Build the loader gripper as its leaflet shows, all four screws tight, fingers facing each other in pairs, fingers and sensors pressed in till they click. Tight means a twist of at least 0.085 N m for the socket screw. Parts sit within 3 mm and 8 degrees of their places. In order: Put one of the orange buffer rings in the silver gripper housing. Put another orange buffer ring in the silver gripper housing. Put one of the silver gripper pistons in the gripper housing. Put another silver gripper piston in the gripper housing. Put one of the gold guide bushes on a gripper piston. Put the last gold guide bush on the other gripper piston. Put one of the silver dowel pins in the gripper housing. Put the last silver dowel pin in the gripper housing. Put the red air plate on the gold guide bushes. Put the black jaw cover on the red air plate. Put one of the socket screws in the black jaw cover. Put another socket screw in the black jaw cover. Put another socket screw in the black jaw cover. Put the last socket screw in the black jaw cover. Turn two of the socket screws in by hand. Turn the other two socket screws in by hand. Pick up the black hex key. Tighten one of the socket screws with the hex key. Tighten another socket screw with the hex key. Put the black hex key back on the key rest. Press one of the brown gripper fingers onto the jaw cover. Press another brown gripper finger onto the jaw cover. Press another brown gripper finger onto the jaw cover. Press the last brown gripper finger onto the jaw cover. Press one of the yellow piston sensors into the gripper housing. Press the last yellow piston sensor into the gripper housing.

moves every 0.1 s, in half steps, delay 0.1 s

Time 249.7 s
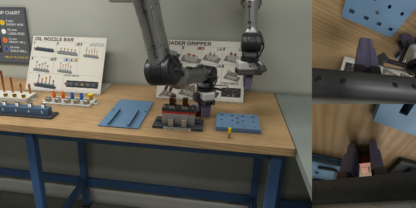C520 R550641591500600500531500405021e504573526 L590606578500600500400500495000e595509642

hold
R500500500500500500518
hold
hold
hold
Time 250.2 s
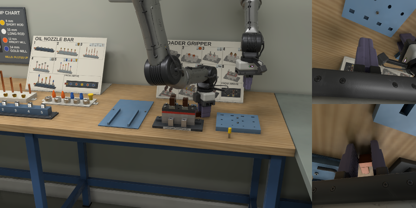C520 R550641590500600500531500405029e504573526 L590606578500600500400500495000e595509642

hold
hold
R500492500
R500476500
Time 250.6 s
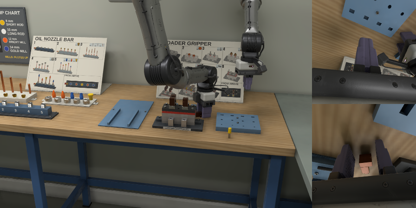C520 R550641591500600500531500405039e504573526 L590606578500600500400500495000e595509642

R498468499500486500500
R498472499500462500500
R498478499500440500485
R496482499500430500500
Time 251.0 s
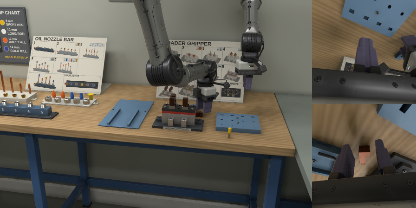C520 R549635590500600500549500413039e506573523 L590606578500600500400500495000e595509642

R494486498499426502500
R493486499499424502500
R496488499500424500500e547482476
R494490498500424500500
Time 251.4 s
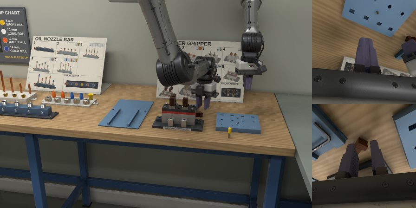C520 R548631590500600500588500453024e514570518 L590606578500600500400500495000e595509642

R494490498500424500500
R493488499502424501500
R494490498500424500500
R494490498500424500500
